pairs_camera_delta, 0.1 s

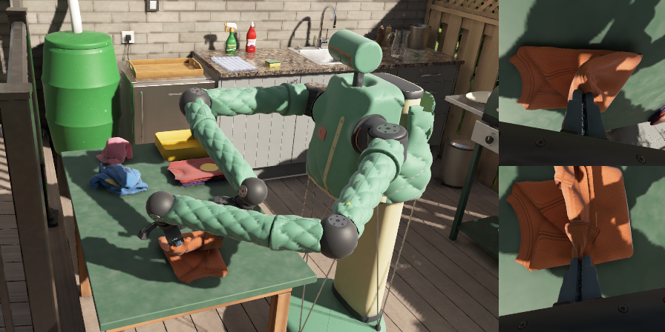R -93 223 1706, -50 69 52, -37 -71 60, 3. L -229 240 1650, 12 60 79, -36 -72 59, 3. Base. Camera 1856, 7 -90 -44

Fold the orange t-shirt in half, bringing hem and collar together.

R: position x=+3 y=+34 z=+1 rotation rx=+1.6 ry=-0.4 rz=+1.1 grip=-3 | L: position x=+2 y=+34 z=+1 rotation rx=+1.3 ry=-0.3 rz=+0.8 grip=-2 | base forward=+0 left=+0 turn_left=+0.0
